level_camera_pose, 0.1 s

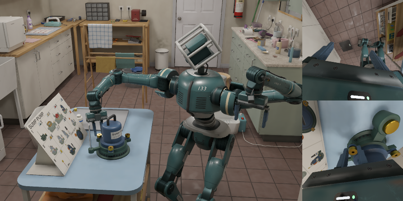R -290 843 1540, 11 96 -27, 92 0 40, 27. L 424 605 1215, 0 100 0, -80 0 59, 110. Base. Camera 924, 0 39 92, 100 0 0
R428711635511596473592500540027 L606651554500600500420500559110 B500500500

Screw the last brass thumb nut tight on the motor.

R428711635509596472595499530037
